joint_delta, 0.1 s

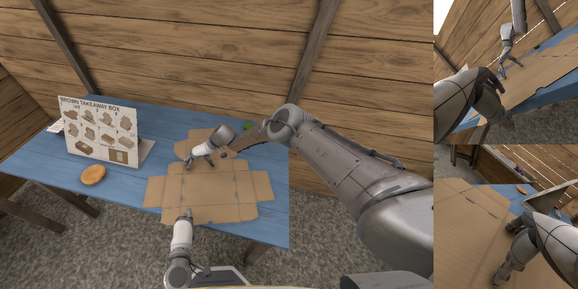R joints 74 12 -134 49 18 33 67, 622 55 17, -6 3 -100, -2 100 3, 104, tips 9 -11 133, 25 112 135, 8 112 135, -11 113 131. L joints 0 32 -79 104 -65 -74 103, 354 91 24, 50 1 -87, -87 -1 -50, 28, tips 15 -20 123, 16 -81 124, 6 -47 80, -10 -44 71. Torso joints 870. Base. Camera 128 -4 765, 65 -3 -76, -5 -100 0

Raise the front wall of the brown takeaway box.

R499482474478502506523500t500501500i500500500m495504501r500500500 L509499505480506515512501t500500500i500500500m500500500r500500500 B500500500
